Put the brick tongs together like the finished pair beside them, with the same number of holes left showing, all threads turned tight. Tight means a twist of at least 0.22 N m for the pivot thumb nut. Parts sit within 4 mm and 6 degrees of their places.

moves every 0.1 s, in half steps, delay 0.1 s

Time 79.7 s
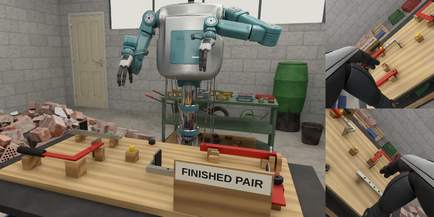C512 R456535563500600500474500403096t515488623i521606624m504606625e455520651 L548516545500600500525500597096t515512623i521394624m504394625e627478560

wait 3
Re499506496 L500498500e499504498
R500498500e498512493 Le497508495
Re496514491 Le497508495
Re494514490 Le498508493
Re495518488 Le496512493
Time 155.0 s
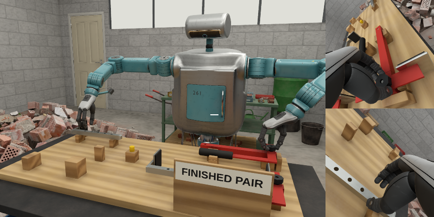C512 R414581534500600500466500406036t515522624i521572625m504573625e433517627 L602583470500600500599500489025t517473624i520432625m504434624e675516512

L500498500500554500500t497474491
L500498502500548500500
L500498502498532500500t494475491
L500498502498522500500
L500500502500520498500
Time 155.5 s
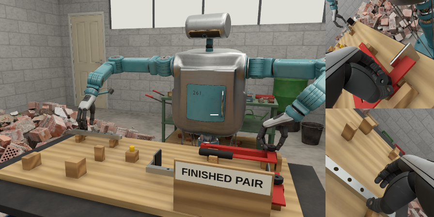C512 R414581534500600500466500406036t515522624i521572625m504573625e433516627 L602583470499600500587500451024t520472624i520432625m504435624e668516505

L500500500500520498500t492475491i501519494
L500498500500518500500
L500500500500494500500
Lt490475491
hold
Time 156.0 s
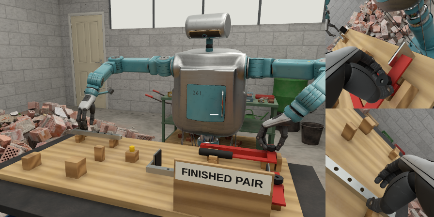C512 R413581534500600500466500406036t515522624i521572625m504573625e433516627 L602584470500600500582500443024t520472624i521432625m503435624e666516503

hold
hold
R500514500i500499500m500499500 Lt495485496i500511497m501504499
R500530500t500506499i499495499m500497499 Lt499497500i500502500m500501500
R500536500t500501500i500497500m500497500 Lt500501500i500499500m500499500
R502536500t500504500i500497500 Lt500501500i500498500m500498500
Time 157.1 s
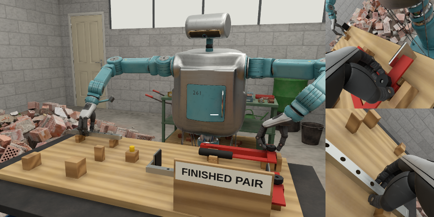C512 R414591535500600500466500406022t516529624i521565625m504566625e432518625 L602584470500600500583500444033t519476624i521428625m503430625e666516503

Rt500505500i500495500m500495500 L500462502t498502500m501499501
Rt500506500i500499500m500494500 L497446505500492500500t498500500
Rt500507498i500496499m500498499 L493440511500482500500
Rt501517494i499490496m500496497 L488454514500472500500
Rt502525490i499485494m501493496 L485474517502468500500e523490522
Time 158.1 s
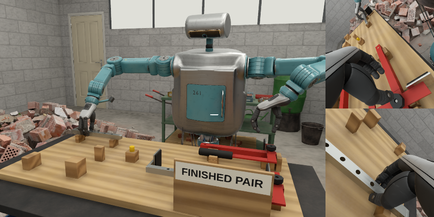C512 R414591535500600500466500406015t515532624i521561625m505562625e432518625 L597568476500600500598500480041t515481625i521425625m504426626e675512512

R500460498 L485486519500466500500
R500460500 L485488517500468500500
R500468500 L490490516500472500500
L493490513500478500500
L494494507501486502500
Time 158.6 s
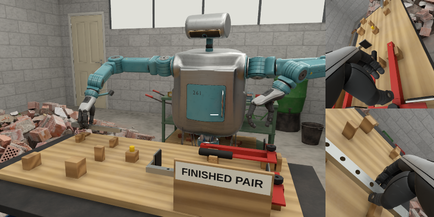C512 R413583535500600500466500406015t516531625i521561625m505561625e433516627 L594564481500600500600500510041t515481625i521425625m504426626e679512517

L497498503501494502500
R502496500t501525490m500493497 L500500502500498500500
hold
hold
hold
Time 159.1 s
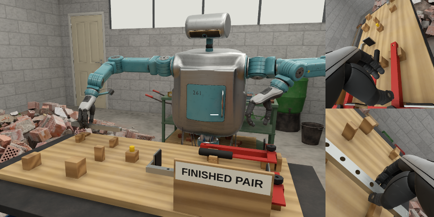C512 R414582535500600500466500406015t516531625i521561625m504561625e433516627 L593563482500600500599500517041t515481625i521425625m504426626e679512518

hold
L504500501
R502496499 L504502501
hold
hold
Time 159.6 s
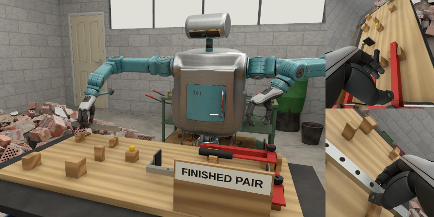C512 R414582534500600500466500406015t515532625i521561625m504561625e433516627 L593563482500600500599500517041t515481625i521425625m504426626e680512518

hold
R517496496502500499500
R538498489
R561498480504500499500 L502500499
R576498476
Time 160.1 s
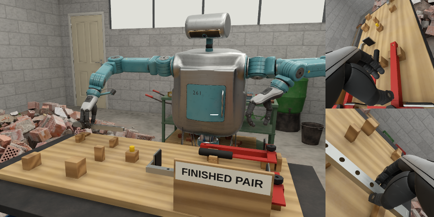C512 R418582533500600501466501406015t515532625i521561625m504561625e433517626 L593563482500600500599500517041t515481625i521425625m504426626e680512518

R590498471504498499500
R596500471
R599500470505500497500
R599500470505500497500
R599498470505498497500
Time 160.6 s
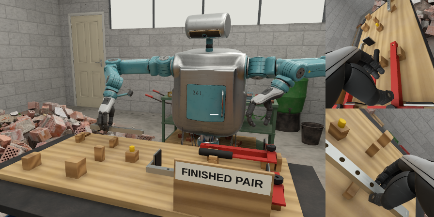C512 R441583526501600504467504406015t515532625i521561625m504561625e431521617 L593563481500600500599500517041t515481625i521425625m504426626e680512518

R599500470505498497500e497526423
R599502470504500499500e499524417
R597504469504500499500e507530409
R595512469e514534406
R595520469e522536407
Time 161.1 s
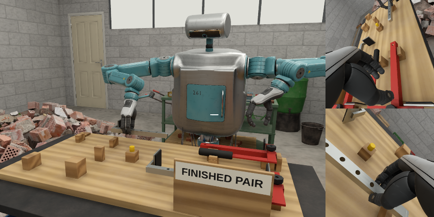C512 R468584518502600507467508406015t515532625i521561625m504561625e430529596 L593564481500600500599500517041t515481625i521425625m504426626e680512518

R592524470e530538408
R586524472e536538416
R572518475e534530430
R557508479e530520446
R543502486e525512459
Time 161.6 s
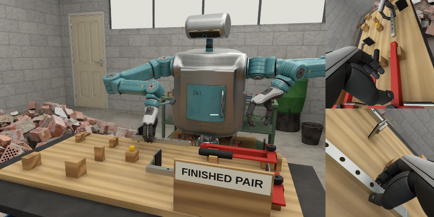C512 R491591510502600508467508406015t515532625i521561625m504561625e438539573 L593563481500600500599500517041t515481625i521425625m504426626e680512518

R532498490e518508470
R518496494e510502484
hold
R500496500
hold
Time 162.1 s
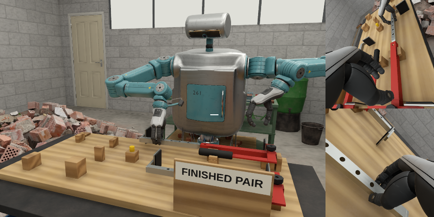C512 R498591507502600508467508406015t515532625i521561625m504561625e442541567 L593563481500600500599500517041t515481625i521425625m504426626e680512518

hold
R503496497t503525490i499486495
R504498493
R508498494
R509496496
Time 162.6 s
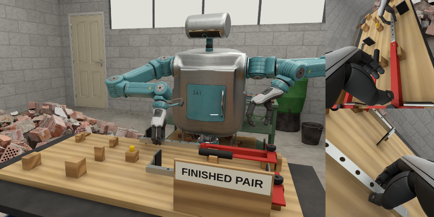C512 R498592506503600508468508406015t515532624i521561625m504561625e443541566 L593563482500600500599500517041t515481625i521425625m504426626e680512518

R511496497
R500496500
hold
hold
hold
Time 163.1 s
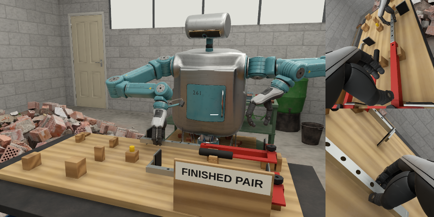C512 R499592506503600508468508406015t515532624i520561625m504561625e443541565 L593564481500600500599500517041t515481625i521425625m504426626e680512518

hold
hold
R496494501
R493494502
R495496503
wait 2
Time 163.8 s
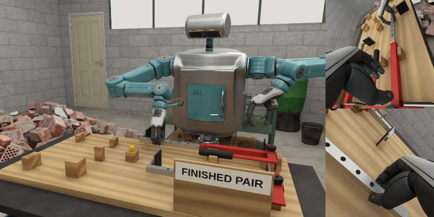C512 R498592506503600508468508406015t516532624i520561625m504561625e443541566 L593563481500600500599500517041t515481625i521425625m504426626e680512518

hold
R502496500
R503494503
R507494504
R510494502
R511494499
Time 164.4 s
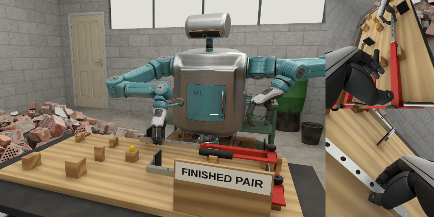C512 R499592507503600508467508406015t516532624i520561625m504561625e443541566 L593563481500600500599500517041t515481625i521425625m504426626e680512518

R509496498
R507496498
R509496498
R509496496
R509496496
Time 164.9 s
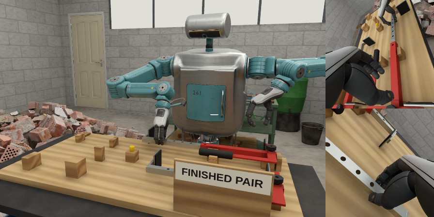C512 R501591506503600508468508406015t516532624i520561625m504561625e444542564 L593563481500600500599500517041t515481625i521425625m504426626e680512518

R507496498
hold
hold
hold
R510496494500498500500
R521496491
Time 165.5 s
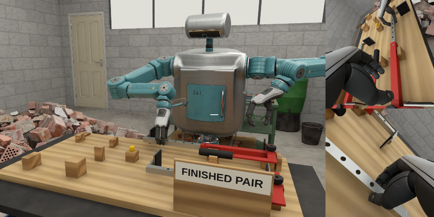C512 R502591506503600508467508406015t516532624i520561625m504561625e445542563 L593563481500600500599500517041t515481625i521425625m504426626e680512518

R526496488500498500500
R528496489498498500500
R532496488
R539496485
R546496483
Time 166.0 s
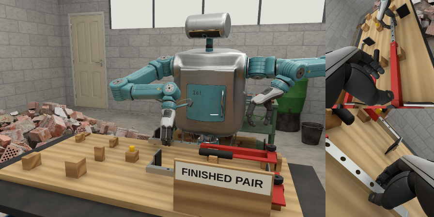C512 R509591503502600506469507405015t516532624i520561625m504561625e450544557 L593563482500600500599500517041t515481625i521425625m504426626e680512518

R548496483e539502460
R550496484t501525490m500493497e540500463
R550496482e542502465
R550496482e544502466
R550496484e543502470
